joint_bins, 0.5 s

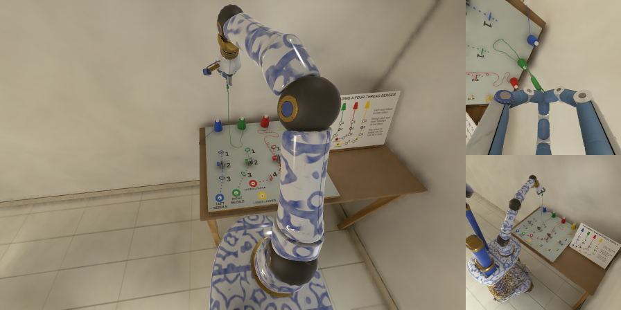R joints 9 26 30 65 -24 60 22, 686 87 1180, 55 1 -83, 83 -1 55, 0, tips 0 -6 135, 7 4 135, -6 4 136. Torso joints 498. Base. Head -6 51. Camera 15 143 1516, 62 -7 -78, -11 -99 0

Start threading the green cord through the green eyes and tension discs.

128 128 128 128 128 128 128 1 128 128 128 128 128 128 128 128 128 128 128 128 128 128 128
